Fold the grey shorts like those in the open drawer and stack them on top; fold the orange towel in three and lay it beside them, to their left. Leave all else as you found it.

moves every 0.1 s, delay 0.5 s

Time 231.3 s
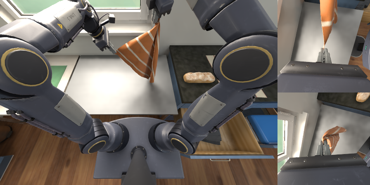C562 R521555376500589545542541419002e555530284 L467591366532592521517516403001e449527276 E500562

R507502500500503502500 L498473508506500506500e516502502
R507502500500503502500 L499471508506500506500e520504504
R508502500500504502500 L500470508506500506500e523506506
R508502500499504501500 L501469508506501507500e524508508
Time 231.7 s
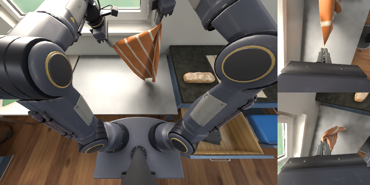C562 R523557376500590544537541417002e556530284 L464581370516595527508526404001e460528276 E500562

R507502500499504501500 L500470508506501506500e521508510
R504501500 L500481505e513505507
R502500499 L500493501502500501500e505502503
hold
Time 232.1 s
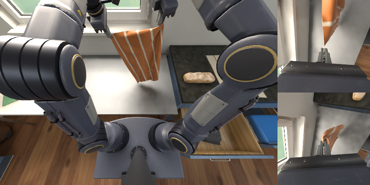C562 R526558377499590543532541414002e558530284 L464570374507593535505535406001e467529276 E500562

L500500498
hold
hold
R499499498
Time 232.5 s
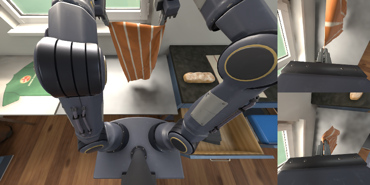C562 R529559378500591542527540412002e558530284 L464559377500591542501542409001e475531279 E500562

R498499498 L499500498
hold
L499499499
hold
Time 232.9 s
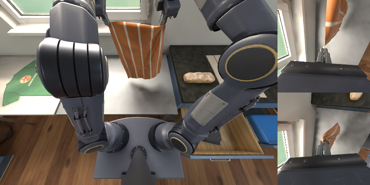C562 R529559378500591542527540412002e558530284 L464559377500591542501542409001e475531279 E500562

hold
hold
hold
hold
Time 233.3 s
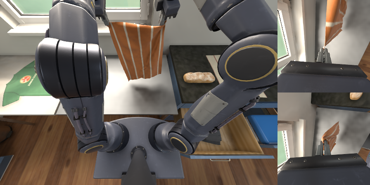C562 R529559377500591542527540413002e558530284 L464559377500591542501542409001e475531279 E500562

hold
hold
hold
hold
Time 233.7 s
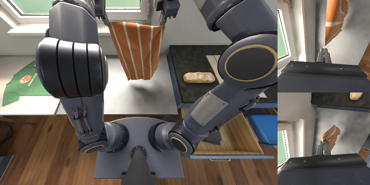C562 R529559377500591542527540412002e558530284 L464559377500591542501542409001e475531279 E500562

hold
hold
hold
hold
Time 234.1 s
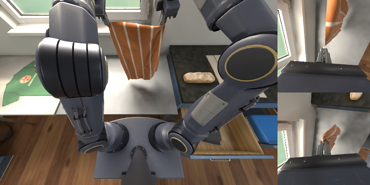C562 R529559377500591542527540412002e558530284 L464559377500591542501542409001e475531279 E500562

hold
hold
hold
hold
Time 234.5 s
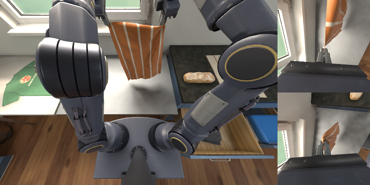C562 R529559377500591542527540412002e558530284 L464559377500591542501542409001e475531279 E500562

hold
hold
hold
hold
